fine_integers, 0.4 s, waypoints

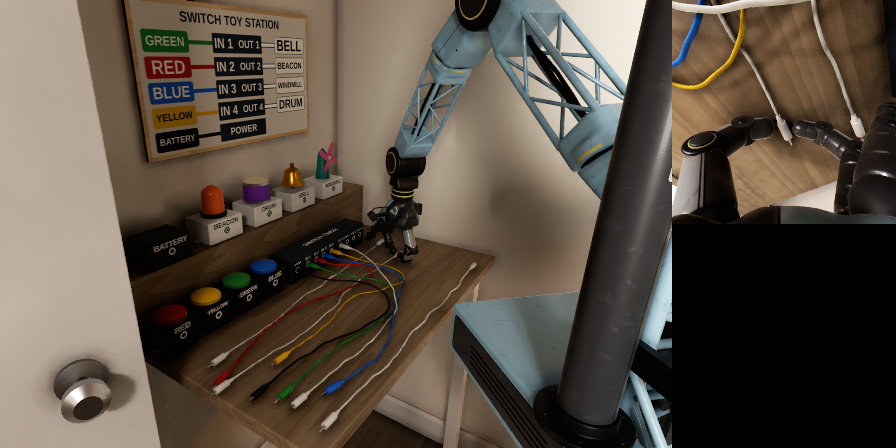R 736 132 5, 6 1 -100, 97 22 6, 21, tips 0 -24 157, 30 121 160, 0 21 160, -30 124 157. Base. Camera -346 504 528, 92 -17 -35, -18 -98 0
73556,13165,452,19392,24258,710,2131,0,-2354,15747,3035,12132,16001,0,2107,16020,-3034,12426,15725,0,0,0

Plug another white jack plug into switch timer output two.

73615,13100,815,19386,24227,758,728,0,-1697,15811,3034,12509,15645,0,1248,16023,-3034,12376,15774,4,0,-2
